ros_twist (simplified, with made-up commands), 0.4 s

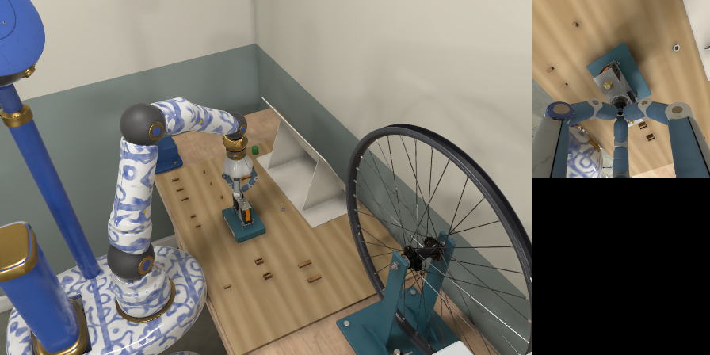R 425 193 159, -1 0 -100, 49 -87 0, 10, tips 0 -14 132, 10 5 133, -12 6 133. Base. Camera 87 -810 1140, 29 69 -66, 90 -43 -4

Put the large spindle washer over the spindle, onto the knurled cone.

twist: {linear: {x: 0.001, y: -0.002, z: -0.012}, angular: {x: 0.00, y: 0.00, z: 0.00}}
gripper: {position: 0.000}
thumb: {thumb_x: 0.000, thumb_y: 0.000, thumb_z: 0.000}
index: {index_x: 0.000, index_y: 0.000, index_z: 0.000}
middle: {middle_x: 0.000, middle_y: 0.000, middle_z: 0.000}
cmd_vel: {linear: {x: 0.000, y: 0.000}, angular: {z: 0.000}}
